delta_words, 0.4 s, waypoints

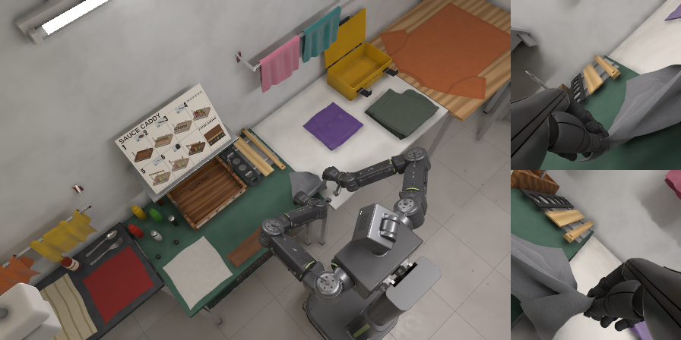R 179 1728 876, -16 97 19, -62 -25 75, 0, tips 13 39 105, 20 47 107, 4 42 107, -10 38 102, -23 39 92. L 46 1727 763, -15 97 20, 62 25 -75, 0, tips 12 -34 106, 18 -43 106, 3 -41 107, -10 -39 102, -23 -40 92. Base. Camera 1821, -9 87 48, 99 10 0

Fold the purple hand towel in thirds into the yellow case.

R left 27 down 3 near 28 tipnear 1 tipright 1t501519493i496487495m500493496r500500500l500500500 L left 28 down 4 near 28 tipnear 1t502478492i499512495m501508496l500500500 B500500500
